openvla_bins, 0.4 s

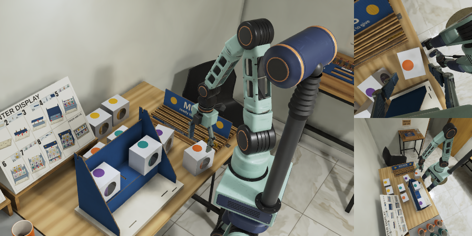R 98 101 1855, -9 77 64, 67 52 -53, 97. Base. Camera 1388, 9 -76 -64

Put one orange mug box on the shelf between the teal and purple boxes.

133 142 147 128 128 128 180 128 128 128
